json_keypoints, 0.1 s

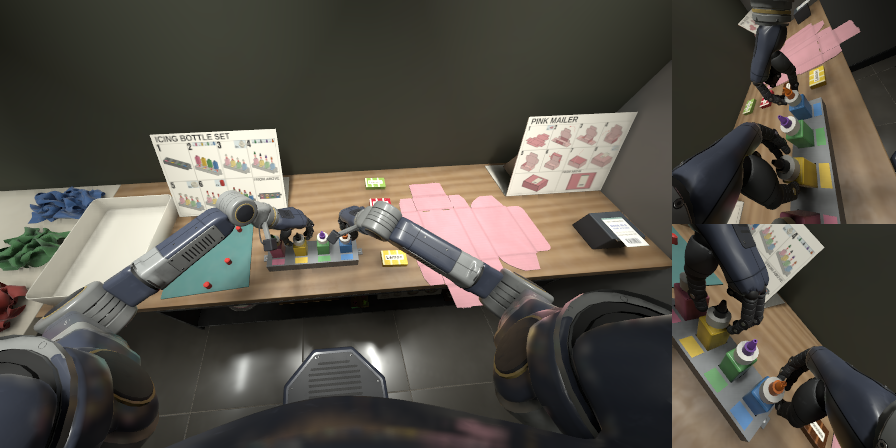R 479 -74 116, 1 -1 -100, 94 34 0, 16, tips 10 32 123, 23 63 125, 6 61 124, -10 42 56, -22 41 51. L 473 82 116, 0 1 -100, -46 89 1, 41, tips 15 -19 125, 24 -74 125, 6 -75 125, -10 -40 65, -21 -39 59. Base. Camera 107 -7 710, 57 -4 -82, -7 -100 0
{"right": {"points": [478.0, -72.7, 236.4, 461.9, -80.1, 116.4, 495.7, -68.0, 116.5], "thumb": [9.6, 31.6, 123.4], "index": [23.1, 63.4, 125.0], "middle": [6.2, 61.5, 124.4], "ring": [-10.0, 42.4, 56.2], "little": [-21.7, 41.5, 51.1]}, "left": {"points": [473.4, 81.3, 235.6, 459.6, 109.4, 115.8, 487.3, 55.5, 115.3], "thumb": [15.0, -18.9, 124.6], "index": [23.9, -74.4, 125.3], "middle": [6.3, -74.8, 125.4], "ring": [-9.8, -40.0, 65.5], "little": [-21.5, -39.4, 59.2]}, "base": [0.0, 0.0, 0.000]}

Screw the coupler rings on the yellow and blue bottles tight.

{"right": {"points": [475.7, -68.6, 235.7, 458.8, -75.7, 115.7, 493.4, -63.1, 115.7], "thumb": [15.6, 31.3, 123.6], "index": [23.6, 63.0, 124.9], "middle": [6.1, 62.7, 124.5], "ring": [-10.0, 41.3, 60.3], "little": [-21.2, 40.5, 54.7]}, "left": {"points": [473.2, 82.9, 235.5, 459.3, 111.0, 115.7, 487.1, 56.7, 115.3], "thumb": [14.8, -19.1, 124.6], "index": [23.8, -74.2, 125.2], "middle": [6.3, -74.9, 125.4], "ring": [-9.8, -40.0, 66.0], "little": [-21.3, -39.4, 59.3]}, "base": [0.1, -0.1, -0.001]}
